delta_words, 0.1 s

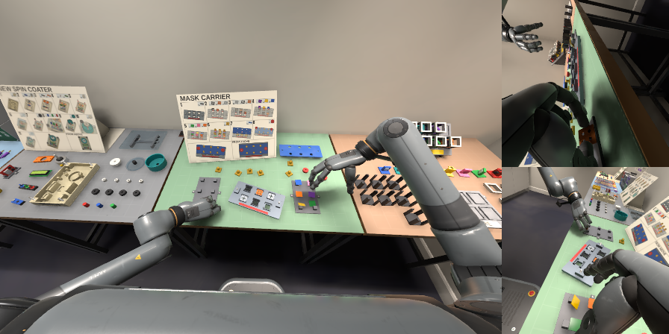R 266 475 293, -6 93 -35, -97 3 22, 96, tips 17 -13 122, 29 106 123, 6 107 125, -18 107 121. L -165 604 293, 4 72 69, -98 15 -9, 9, tips 17 -28 107, 25 -63 108, 6 -44 69, -13 -40 62. Base. Camera 618, 0 78 62, 100 0 0

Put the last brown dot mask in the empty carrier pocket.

R right 0t500500500r500500500 L down 1 away 1 close 9t501497499i500504499m500500500r500499499
